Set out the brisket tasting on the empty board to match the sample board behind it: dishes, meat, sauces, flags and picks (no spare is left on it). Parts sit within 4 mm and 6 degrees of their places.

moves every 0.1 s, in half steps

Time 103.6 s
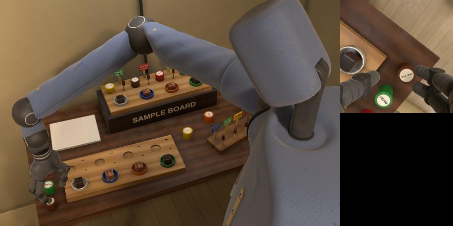C542 R387803491501600499442499419055t500461676i515538678m485538678e476679544

R460512474501484503500
R483508487501490503500
hold
hold
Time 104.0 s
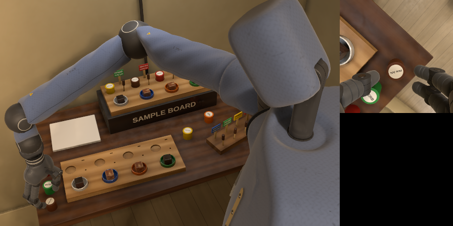C542 R383805489500600499447499415055t500461676i515538678m485538678e471680540

hold
R500510500
R501524503501502498500
R502534501
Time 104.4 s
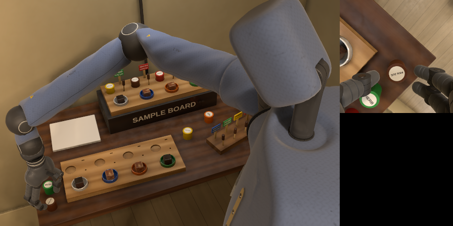C542 R383808489501600499446500416055t500461676i515538678m485538678e470682540

R501534498
R503530499501500503500
R503522497
R503510497
